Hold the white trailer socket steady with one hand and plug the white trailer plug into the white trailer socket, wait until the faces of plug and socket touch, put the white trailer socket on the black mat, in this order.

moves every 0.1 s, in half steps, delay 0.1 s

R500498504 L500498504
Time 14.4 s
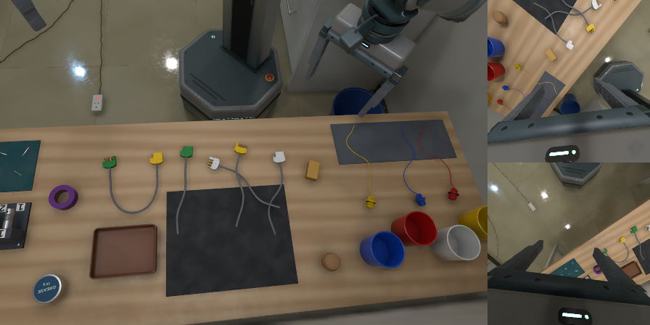C568 R400612376500600500576500435128e387564458 L562628344500600500424500565128e623596391

R500502504 L500500504
R500512504e506516494 L500510504e500508498
R500526504e506530494 L500526504e500524498
R500542504e506546494 L500542502e500540498
R500556502e504558496 L500556502e500552500
R500564502e502562496 L500562502e500558500
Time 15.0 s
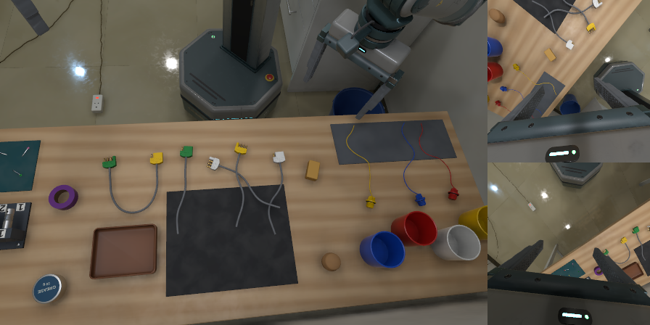C568 R400615376500600500576500435128e387567458 L561631345500600500424500565128e623600391

R500562504e502560496 L500560504e500556502
R500554504e504556496 L500554504e500550500
R500550504e504554496 L500550504e500550500
R502546504e506550496 L500544502e500544498
R502550504e506554496 L500550502e500548498
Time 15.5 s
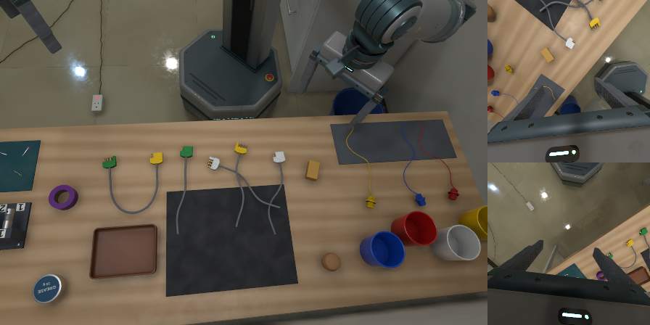C568 R400627376500600500576500435128e387579458 L561644345500600500424500565128e623612391

R500556504e506558496 L500554502e500552500
R500558502e504562494 L500558504e502558498
R500552502e506558494 L500552502e500550500
R500550504e504554494 L500550502e500548500
R500544504e506550496 L502544502e500544500
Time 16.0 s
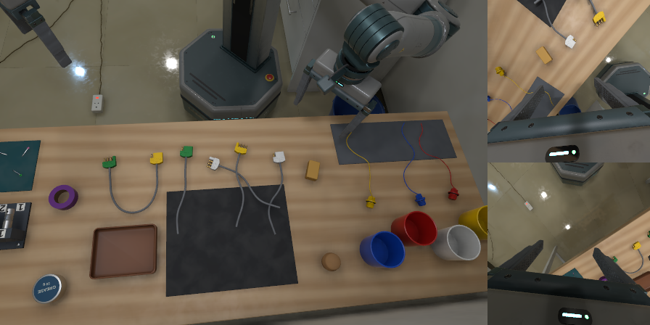C568 R400638376500600500576500435128e387590458 L561655345500600500424500565128e623623391

R500548504e506552496 L502546504e500546500
R500544502e508550495 L500544504e500544498
R502536502e508544495 L500536504e498538496
Re511530493
R500508504
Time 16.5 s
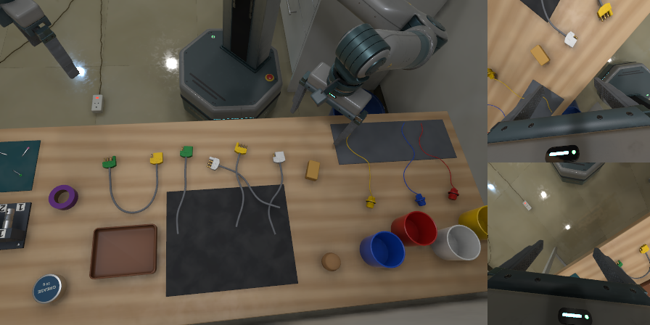C568 R400648376500600500576500435128e387599458 L561664345500600500424500565128e623632391

hold
hold
hold
L492500499500504500500
L484500497500508500460
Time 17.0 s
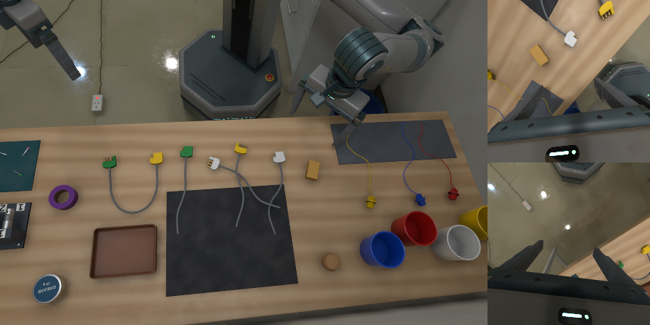C568 R400649376500600500576500435128e388601458 L561665345500600500424500565128e622634391

L467500489500518500460
L449500484498528500460
L430500477498538500460
L418500472500544502460
L410498469500548502487
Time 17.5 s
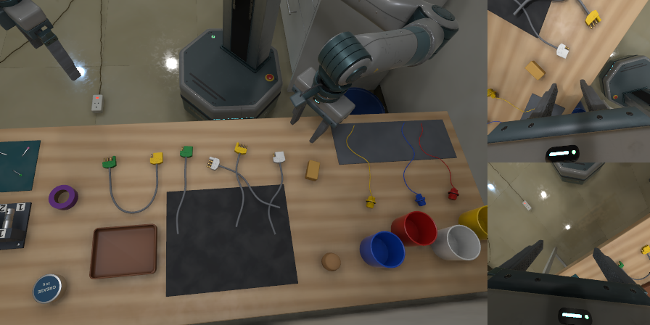C568 R400649376500600500576500435128e388601458 L553666341501600500436500576048e621622388

L406500467500550502500e431370463
L404500467498552502500
L402502466498552502500
L402502468498552504500
L402500468498552504500
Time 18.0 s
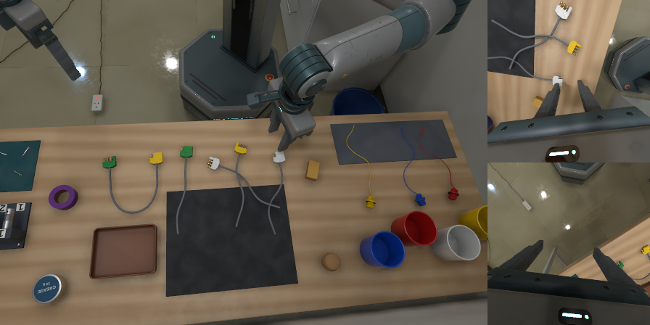C568 R400649376500600500576500435128e388601458 L535666334501600501465500594046e607596381

L402500468498552504500
L402500468500552502500
L402500466500552502500
L404502467498552502500
L408502469498548502500
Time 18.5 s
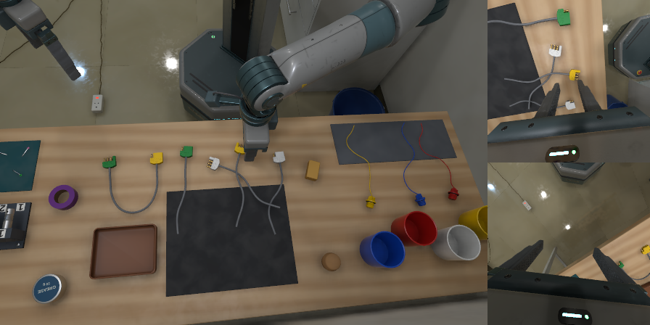C568 R400649376500600500576500435128e388601458 L516667327501600501500499600046e588585373

L416500473498546502500
L428500476498538502500
L441500481498532502500
L459500487500522502500
L473498492500516502500
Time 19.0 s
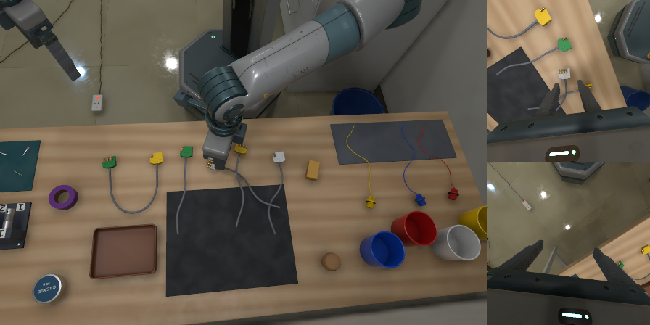C568 R400649376500600500576500435128e388601458 L501667322500600500528500596046e572582368

L484498497
hold
hold
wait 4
L500494506
hold
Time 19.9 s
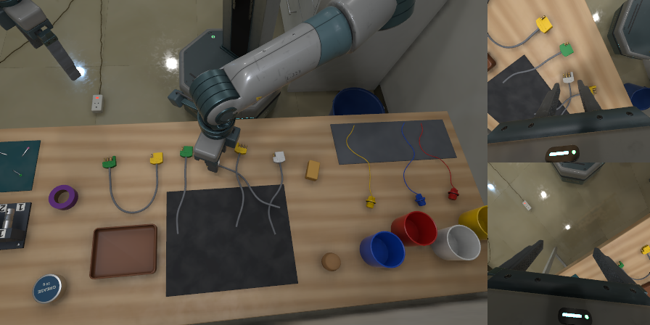C568 R400649376500600500576500435128e388601458 L498667321500600500533500594046e569582367

hold
hold
hold
L502502502
L502508502
L502518502
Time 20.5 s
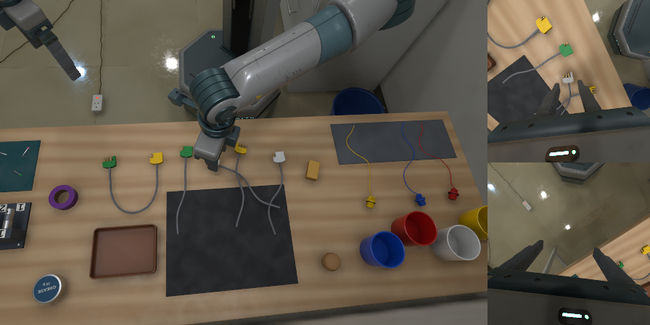C568 R400649376500600500576500435128e388601458 L498667321500600500533500594046e569582367

L500528500
L500534500
L500536500
L502532502
L502528502500498500500
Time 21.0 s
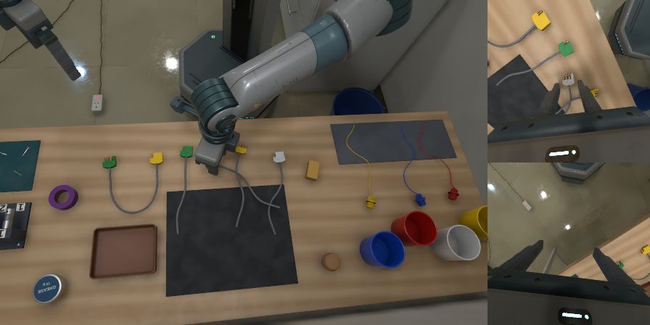C568 R400649376500600500576500435128e388601458 L498673320500600500533500594046e568584366

L502522504
L500514504
hold
hold
hold
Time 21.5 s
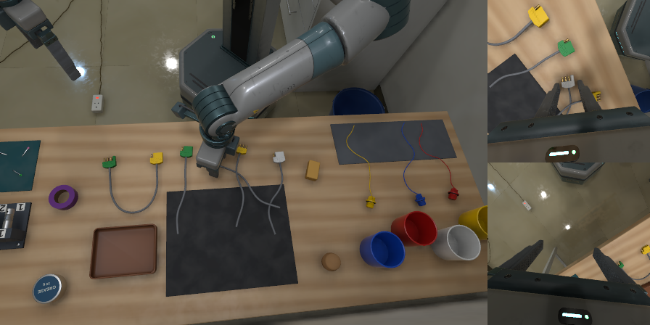C568 R400649376500600500576500435128e388601458 L498677321500600500532500595046e568586365

L500498502498500500460
L500498502498500500460
L500498502500500500466
hold
hold
hold
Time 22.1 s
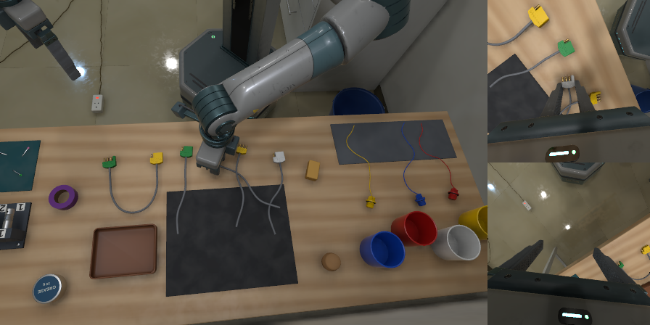C568 R400649376500600500576500435128e388601458 L498677321500600500532500595031e568586365

L498496504
L495492508
L491486513
L484480521
L474476530e486494499
L463476541
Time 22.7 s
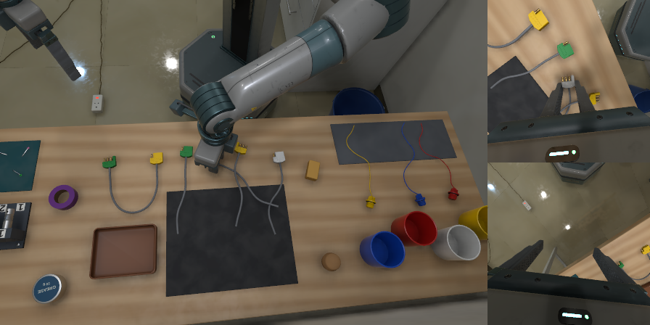C568 R400649376500600500576500435128e388601458 L497676322500600500532500595031e567585366

L452476552
L441476562
L437472567
L434468569
L432456571
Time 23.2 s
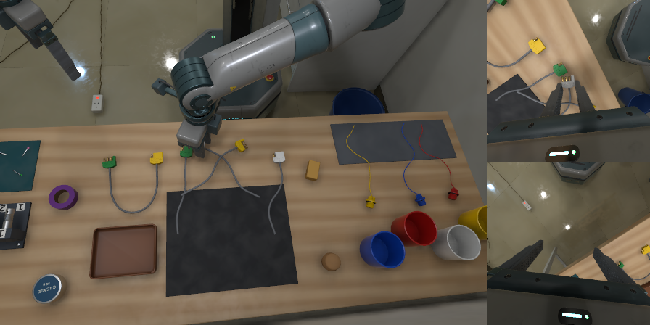C568 R400649376500600500576500435128e388601458 L488672331500600500532500595031e563581366

L432446571
L432438571
L437434567
L443436560
L454444553
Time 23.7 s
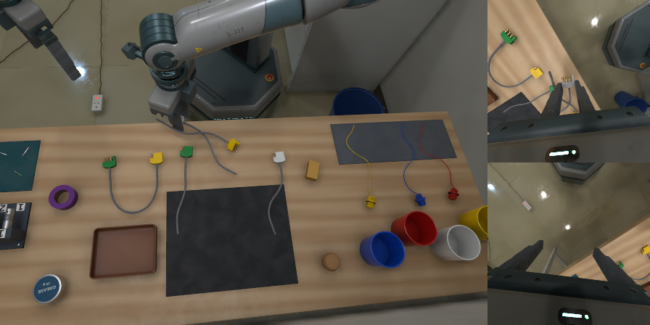C568 R400649376500600500576500435128e388601458 L474662345500600500532500595031e554573369

L465458539
L476470528
hold
hold
hold
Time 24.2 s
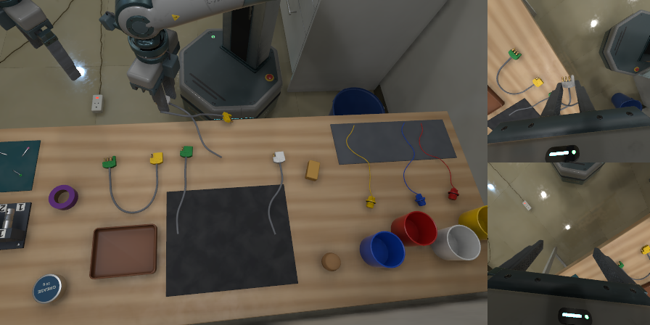C568 R400649376500600500576500435128e388601458 L467654352500600500532500595031e549568371

hold
hold
hold
hold
hold
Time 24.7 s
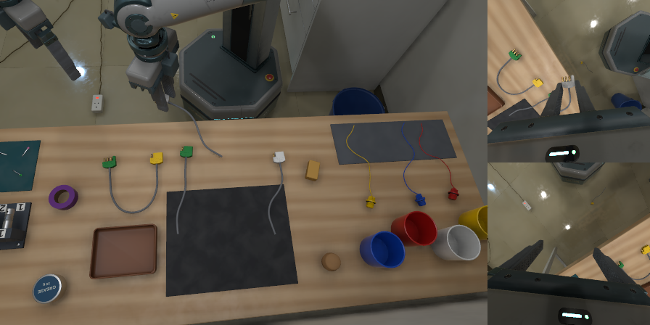C568 R400649376500600500576500435128e388601458 L467654352500600500532500595031e548567371

hold
hold
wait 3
L500494504
L500492502
L500486502
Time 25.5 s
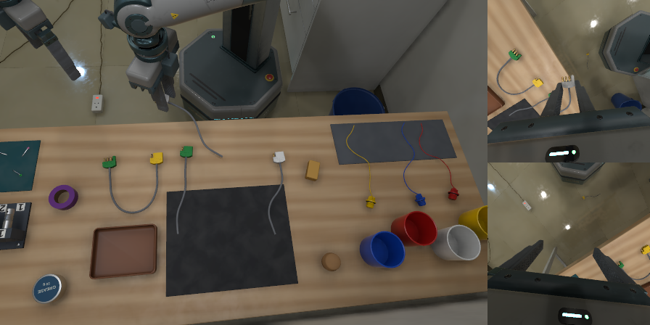C568 R400649376500600500576500435128e388601458 L467654352500600500532500595031e548567371

L500482502
L502480502498496500500
L504480500498492500500
L506482498500486500500
L508484495500480498500
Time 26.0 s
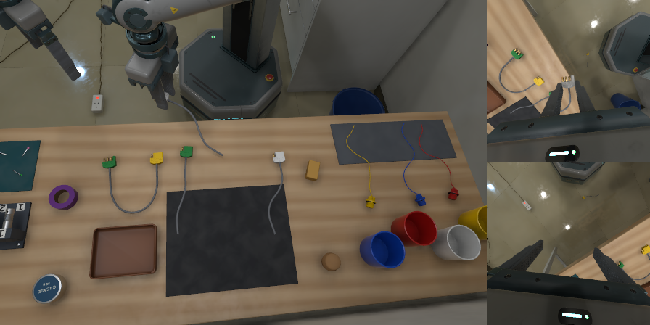C568 R400649376500600500576500435128e388601458 L467651352500600500530500595031e549566372

L513486493500472498500
L515490491500464500500
L517492489500458500500
L519496485500454500500
L521496484500452500500e510508497
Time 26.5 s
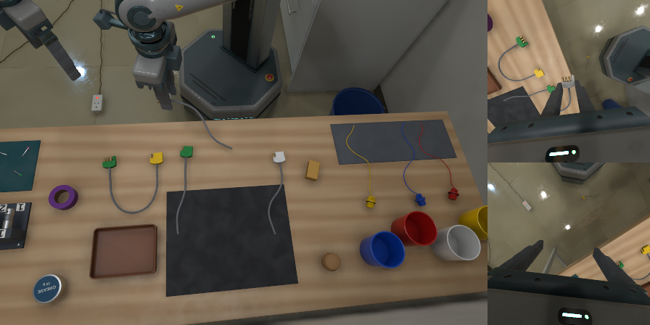C568 R400649376500600500576500435128e388601458 L470649350500600500511500599031e550564373

L521496486500450500500e515522487
R504498502498502500500 L523498486500450500500e515522487
R510498499496506500460 L523498486500450498500
R518500495494512498460 L521498486500448498500
R527500492492518495460 L521496486500448498500
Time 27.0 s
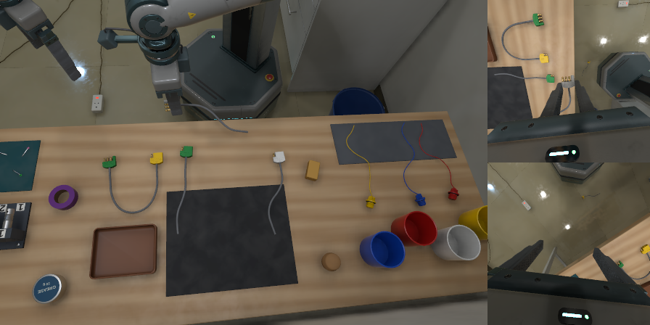C568 R400649375500600500576500435123e387601458 L474649346500600501477500597031e554566373

R539500487488524493460 L521496486500448500500
R549500484485530491467 L523498484500450500500
R560502479483538489500 L523498484500450500500
R566502477481542486500 L523498484500450500500
R570502475481544485500 L521496486500450500500
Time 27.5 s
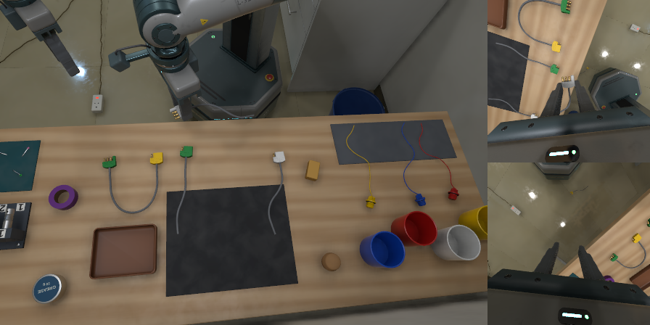C568 R408650372503600492563491423050e386603459 L478649343500600501445499583031e556565374

R570500473481544483500 L521496486500450498500
R572500473481544483500 L521496486500450498500e504504498
R572500473481544481500 L521498486500448498500e511518491
R572500473482544479500 L521498486500448500500e515520489
R572500473484544477500 L521498486500448500500
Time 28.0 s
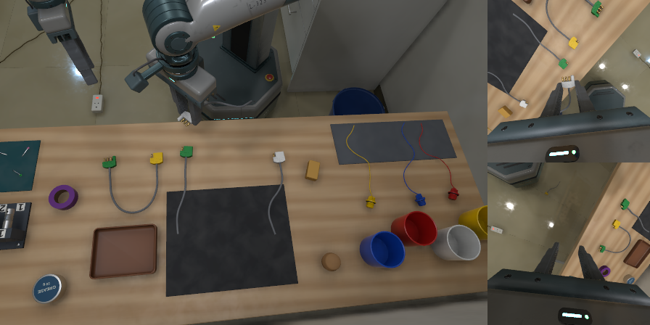C568 R422650367509597477535475410050e385606459 L483649340500600501419500559031e559565374

R572500473484544477500 L521498486500450500500
R572500475484542475500 L521498486500450498500
R572500475484542473500 L521498486500450498500
R572498473484542473500 L521496486500450498500
R572498473484540471500 L523496486500450498500
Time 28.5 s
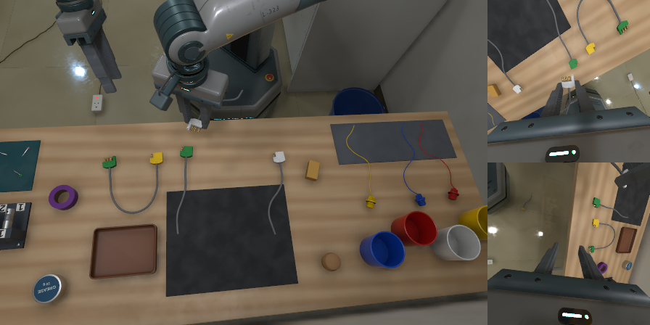C568 R436651361515592463502462407050e385610458 L487649336500600502404500527031e561565374

R572498473486540469500 L523496484500450500500
R570498475486538469500 L523498484500448500500
R572498475487538467500 L521498486500448500500
R572500475487538467500 L521502486500450498500
R572498475489538465500 L519506487500454498500
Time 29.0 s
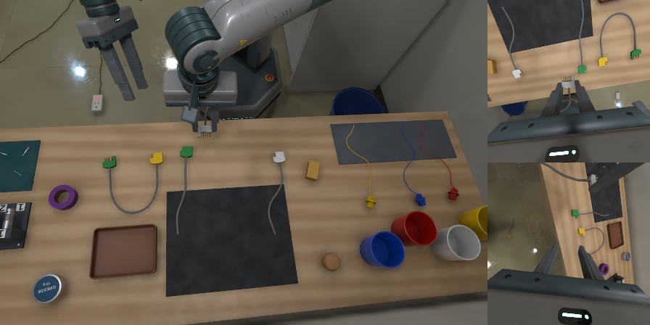C568 R451651355521584450469457415050e387615455 L491649332500600502400500492031e563564375

R570498475489536465500 L517518489500460498500
R570498473489534463500 L515528491500466500500
R572496475489534463500 L513544493500472500500
R572496475489534461500 L508558495500478500500
R572496475489532459500 L506574496500486500500
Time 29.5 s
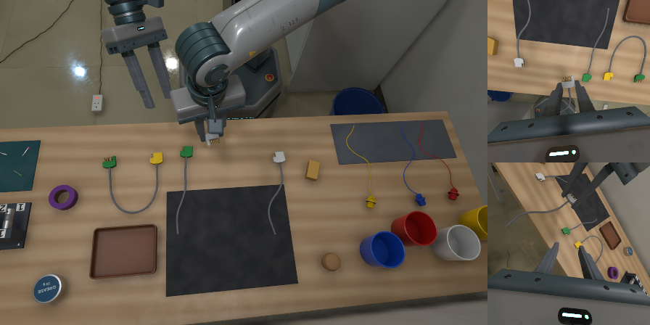C568 R465651350526574438439463430050e392622452 L495653330500600503406501465031e563564375

R570498475489530459500 L504586500500492500500
R570498475489530459500 L502590502
R570498475491528459500 L500584502
R568496477491526459500 L500570502
R562494481493524461500 L500552502
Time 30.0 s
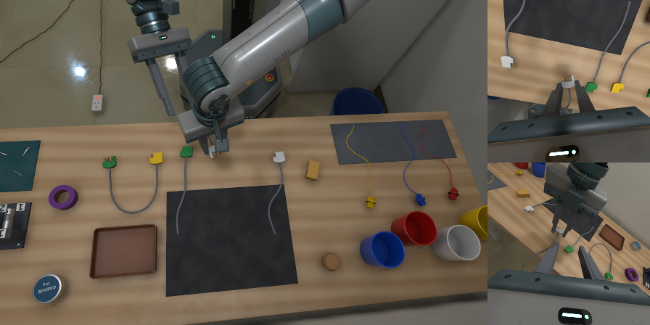C568 R479651344530562428417479448050e399633448 L496670329500600503409502459031e561570371

R551496484493520465500 L500532502
R543496487494516471500 L502518504
R531496490496510480500
R523496494497506486500 L500500502500498500519
L500498502
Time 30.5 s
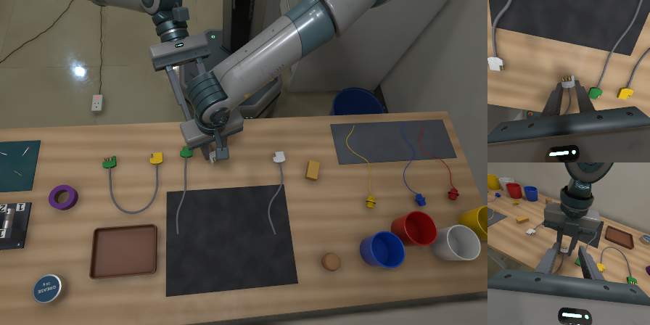C568 R490651340533552421409497460050e406643446 L496677329500600503409501459031e561573370

R506498500498502496500
R502498502
hold
hold
hold
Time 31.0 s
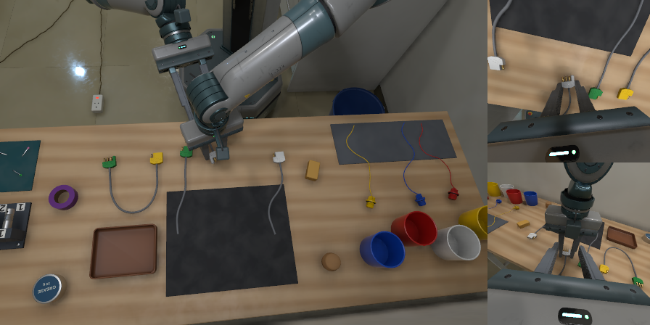C568 R491651340534550420408500461050e408645446 L496678329500600503409501459040e560573369

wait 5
R500496506
hold
hold
R500496504
hold
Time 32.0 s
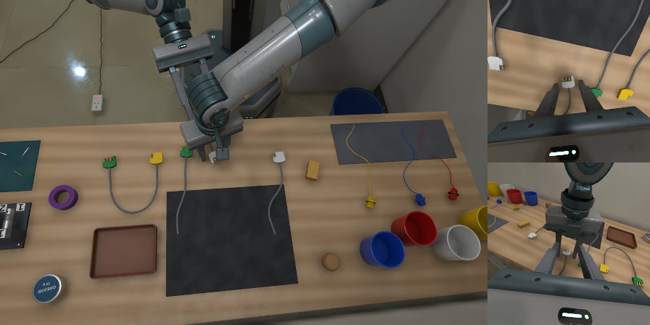C568 R491651340534550420408500461050e407645446 L496678329500600503409501459050e560573369

hold
L500494504
R500498502 L500488504
R502502496 L500480504
R505510490500502500496 L502470502
R512524477 L512466501498502500500
R517536465 L524464500498506500496
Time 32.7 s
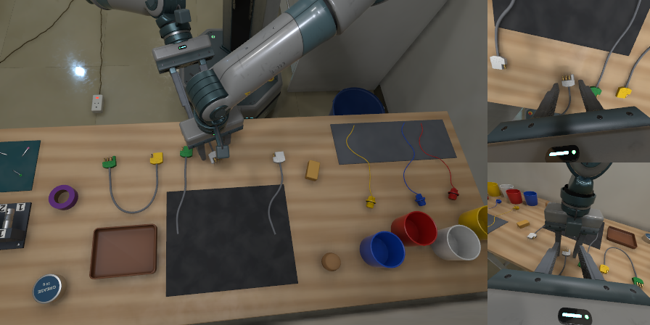C568 R491651339533550420408500461046e408646446 L496675329500600503409501459050e561572370

R522544454500502502500 L544468497498508500500
R522548450 L565472493498512500500
R522544452498502500500 L587478491498516500500
R517540459498504500500 L607482490498520500500
R512528471 L617486487498522500500
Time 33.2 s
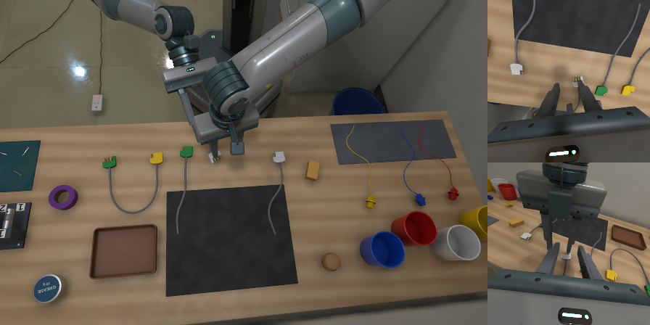C568 R495660330532551420407500462046e416648443 L505670328500600502407500464046e571571373

R509518483 L623488487498522500500
R505508492 L617492489498522500500
L607492490498520498500
L591492493498518498500
L575494494498514498500
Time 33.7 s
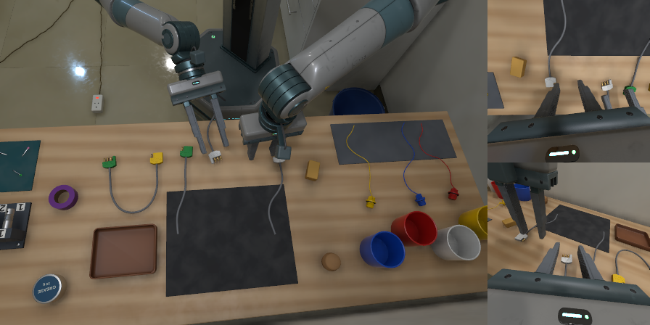C568 R497664326531550419407500464046e420650442 L528668325499600500402499479046e592578378

L554494496498510498500
L536496497
L520496500
hold
hold
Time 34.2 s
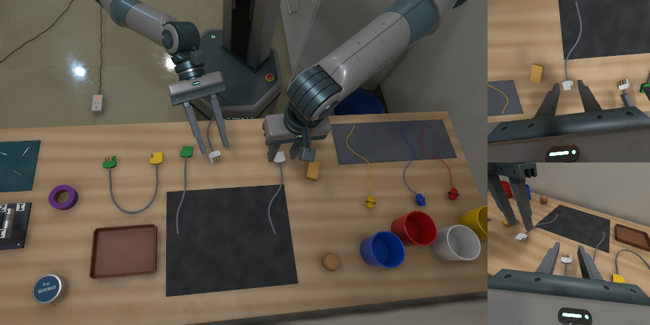C568 R497664326531550419407500464046e420650442 L539667324500600500401500485046e600582381

hold
hold
R500502502 L500502502
R500508502 L500508502
R500520502 L500518502500502500500
R500530502500498500500 L502528504
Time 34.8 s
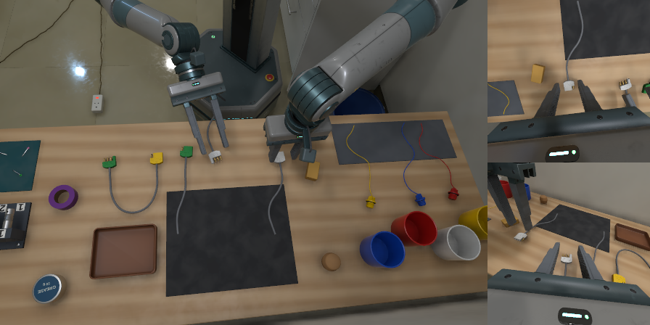C568 R497665326531550419407500464046e420651442 L539668324500600500401500485046e600583381

R500536502 L502536504
R500538502 L502536504
R500532504 L500534504
R500528504 L500528504
R500520504 L500520504
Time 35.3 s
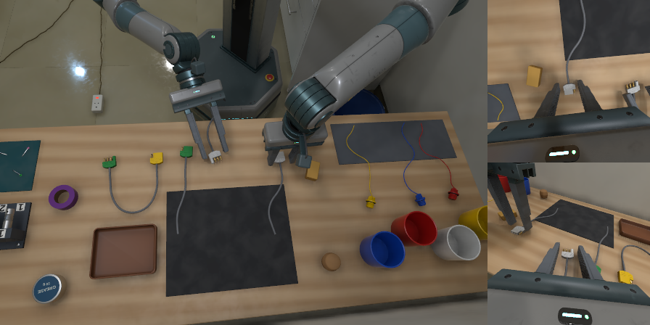C568 R497672326532550420407500463046e421655443 L540675324500600500401500486046e600585380

R500514502 L500512504
L500506502
L500502502
hold
hold
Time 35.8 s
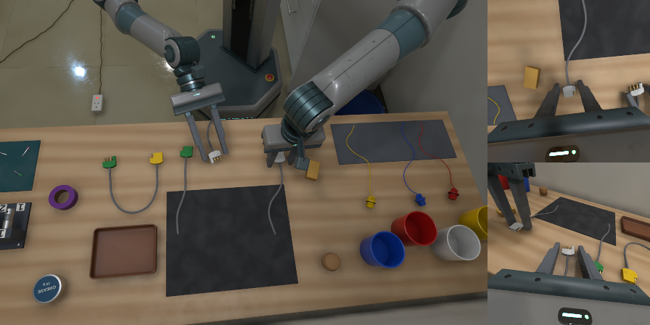C568 R497675326532550420407500463046e421657444 L540678324500600500401500486046e600586379

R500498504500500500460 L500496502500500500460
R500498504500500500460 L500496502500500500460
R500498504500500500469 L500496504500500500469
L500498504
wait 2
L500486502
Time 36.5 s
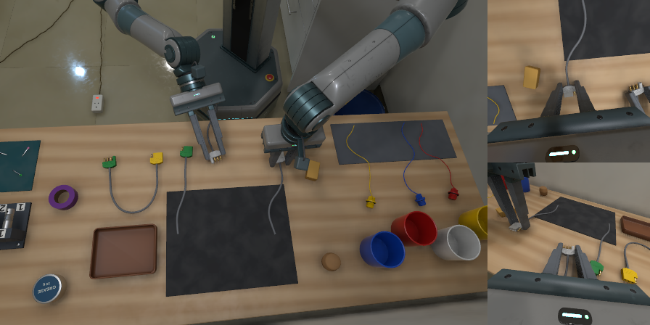C568 R497675326532550420407500463031e421657444 L540678324500600500401500486031e600586379

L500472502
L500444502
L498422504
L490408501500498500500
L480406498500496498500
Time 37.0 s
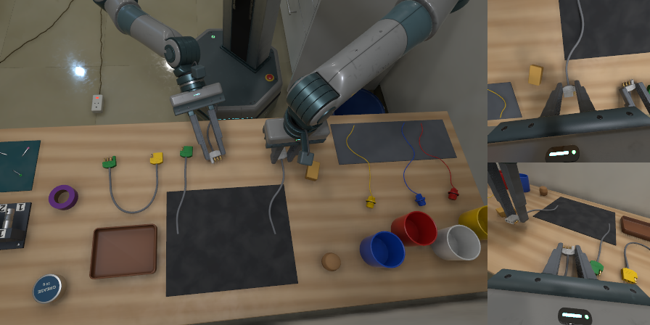C568 R497675326532550420407500463031e421657444 L539670324500600500401500486032e601584381

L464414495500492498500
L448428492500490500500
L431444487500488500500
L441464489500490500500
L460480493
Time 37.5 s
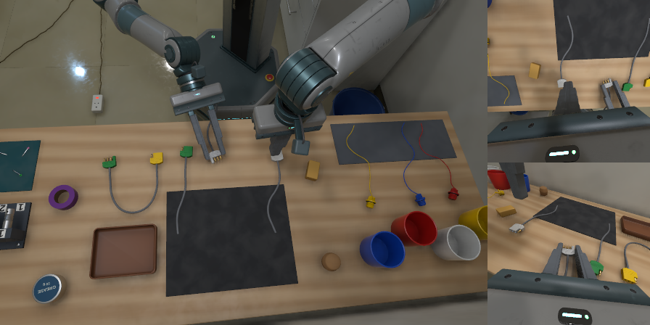C568 R497675326532550420407500463031e421657444 L531655322500600500402500480000e593574381

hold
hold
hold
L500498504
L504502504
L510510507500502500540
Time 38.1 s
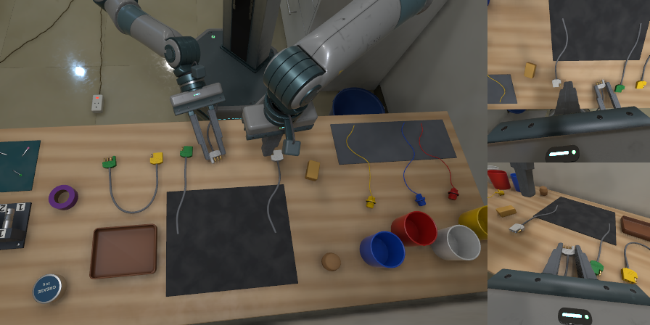C568 R497675326532550420407500463031e421657444 L527654321500600500402500478000e588572380

L521522510500506500540
L531536514500510500537
L539546517500512500500
L543550519500512500500
L539546517500510500500
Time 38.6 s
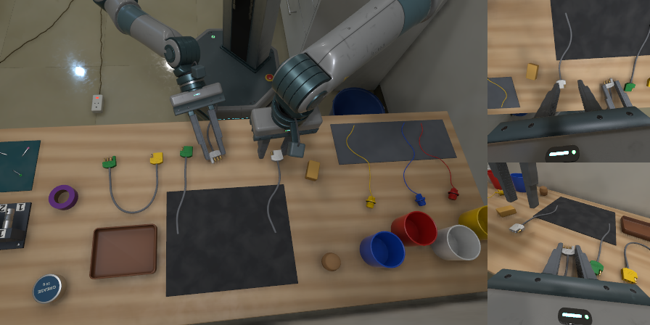C568 R497675326532550420407500463031e421657444 L532660323500600500401500483046e592575380

L533538515500510500500
L525528512
L515518509500506500500
L510508507
hold
